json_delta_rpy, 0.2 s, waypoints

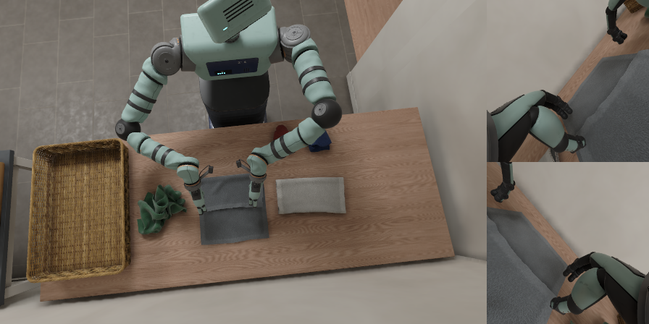R 596 -180 80, 18 1 -98, 98 7 18, 40, tips 12 13 105, 18 66 105, 3 66 106. L 589 28 80, 17 -3 -98, -97 16 -18, 42, tips 12 -12 105, 18 -67 105, 4 -67 105. Base. Camera 659 -4 1186, -20 1 -98, 10 99 -1

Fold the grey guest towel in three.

{"right": {"position": {"x": -24.3, "y": 2.8, "z": -0.5}, "rotation": {"roll": 0.2, "pitch": -1.0, "yaw": 1.5}, "grip": 0.52, "thumb": {"thumb_x": 0.6, "thumb_y": -1.3, "thumb_z": 0.0}, "index": {"index_x": 0.0, "index_y": 1.1, "index_z": 0.0}, "middle": {"middle_x": 0.0, "middle_y": 1.1, "middle_z": 0.0}}, "left": {"position": {"x": -23.2, "y": 1.4, "z": -0.6}, "rotation": {"roll": 0.0, "pitch": -0.9, "yaw": -1.3}, "thumb": {"thumb_x": 0.1, "thumb_y": 0.4, "thumb_z": 0.0}, "index": {"index_x": 0.0, "index_y": -0.3, "index_z": 0.0}, "middle": {"middle_x": 0.0, "middle_y": -0.4, "middle_z": 0.0}}}
